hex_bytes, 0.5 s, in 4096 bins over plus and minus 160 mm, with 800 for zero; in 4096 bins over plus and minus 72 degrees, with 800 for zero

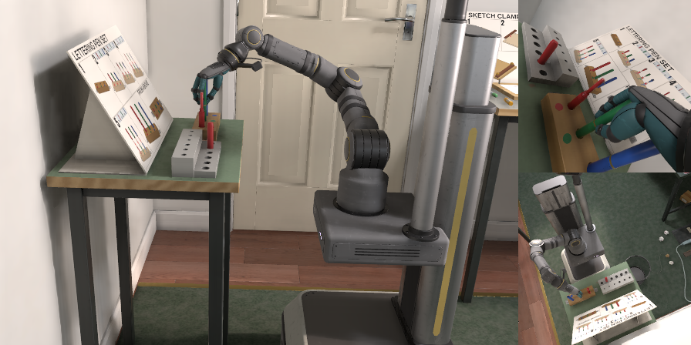R -132 389 1492, -20 97 -14, -78 -25 -57, 6, tips 7 31 103, 19 49 105, 4 49 106. Base. Camera 472, 1 37 93, 100 -4 0

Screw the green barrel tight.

8188048137FF682E1BFFF800800800800800800800800800800800800
